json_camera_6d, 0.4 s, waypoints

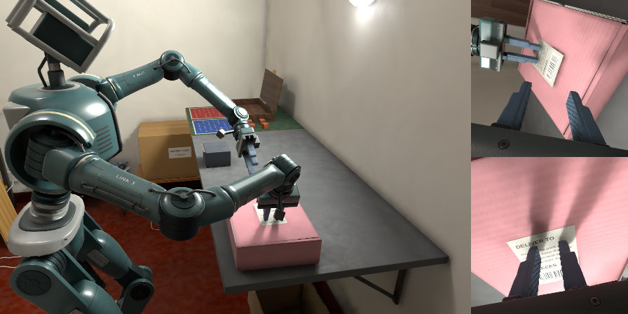R 105 171 1037, -9 67 74, -99 4 -15, 23. L 57 31 1172, 23 83 -51, -13 55 82, 44. Base. Camera 666, 0 -92 -40
{"right": {"position": [0.105, 0.171, 1.037], "rotation": [0.131, 0.741, -0.658, -0.988, 0.040, -0.152], "gripper": 0.023}, "left": {"position": [0.057, 0.031, 1.172], "rotation": [-0.964, 0.125, -0.235, -0.130, 0.551, 0.825], "gripper": 0.044}, "base": [0.000, 0.000, 0.000]}

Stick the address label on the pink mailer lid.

{"right": {"position": [0.105, 0.175, 1.039], "rotation": [0.129, 0.740, -0.660, -0.987, 0.035, -0.155], "gripper": 0.024}, "left": {"position": [0.033, 0.010, 1.202], "rotation": [-0.914, 0.188, -0.361, -0.174, 0.621, 0.764], "gripper": 0.050}, "base": [0.000, 0.000, 0.000]}
